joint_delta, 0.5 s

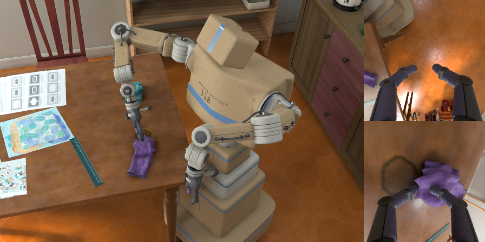R joints 103 68 -124 127 -38 -1 72, 327 -247 798, 16 49 -85, 30 80 52, 20, tips 0 -20 145, 0 17 145. L joints 130 18 -127 94 -61 29 44, 449 204 936, 8 -3 -100, 49 87 1, 30, tips 0 24 146, 0 -23 147. Torso joints 418. Base. Camera 1100 829 2265, -48 -50 -72, -73 69 1

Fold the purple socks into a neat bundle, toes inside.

R495492501497505496503495t500503500i500499501 L500500500500500500500501t500500500i500499500 B500500500
